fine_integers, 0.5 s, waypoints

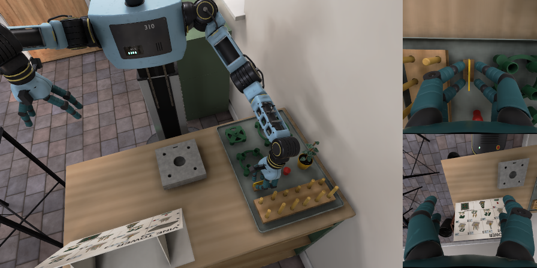R 443 -250 446, 0 0 -100, 0 100 0, 112, tips 19 -66 131, 19 66 131, -19 66 131, -19 -66 131. L 577 351 52, 3 -24 -97, -99 -13 0, 16, tips 19 16 131, 19 -16 131, -19 -16 131, -19 16 131. Base. Camera 960 114 951, -59 4 -81, 16 99 -6
44344,-24953,44552,6,-31391,18,11170,1857,-6589,13114,1857,6576,13119,-1857,6574,13120,-1857,-6573,13120,57744,35078,5216,22299,-19517,2774,1552,1856,1580,13111,1857,-1592,13097,-1857,-1592,13097,-1857,1588,13098,0,0,0

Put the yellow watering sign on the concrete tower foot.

44349,-24943,44550,7,-31390,13,11170,1857,-6583,13117,1857,6567,13123,-1857,6567,13123,-1857,-6567,13123,57754,35070,5221,22299,-19516,2777,0,1856,612,13114,1857,-669,13100,-1857,-669,13100,-1857,664,13101,-4,-5,-1
